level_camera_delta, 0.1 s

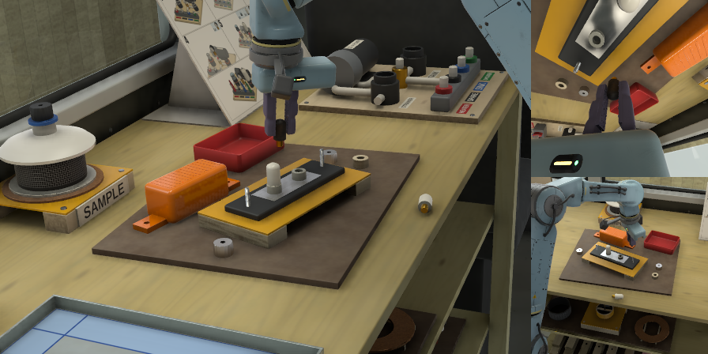R -10 370 1088, -8 100 4, -95 -6 -29, 16. Camera 1331, -2 38 93, 100 6 0

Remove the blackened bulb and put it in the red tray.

R478501544509467507494
